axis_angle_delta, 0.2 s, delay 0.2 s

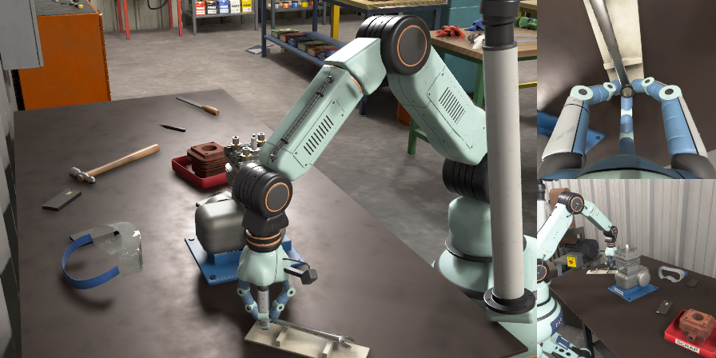R 293 409 40, -1 -1 -100, 68 73 -1, 14, tips 0 -16 146, 16 8 146, -10 6 145. Base. Camera -22 1242 711, 32 -86 -41, -94 -34 0

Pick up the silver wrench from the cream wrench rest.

position: 0.0 -0.1 7.0; rotation: 0.00 0.08 -1.00 1.7; gripper: 0.0; thumb: 0.0 1.4 -0.7; index: -1.8 -0.9 -1.1; middle: 1.2 -0.7 -0.6
base: 0.0 0.0 0.0
